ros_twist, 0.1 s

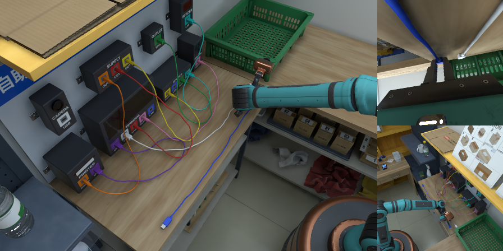R 650 -317 21, -13 -80 -59, 99 -16 0, 16. Camera 551 615 906, 26 -57 -78, -91 -42 0

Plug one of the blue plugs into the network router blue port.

twist: {linear: {x: 0.018, y: 0.081, z: 0.240}, angular: {x: 0.02, y: -0.02, z: 0.04}}
gripper: {position: 0.000}
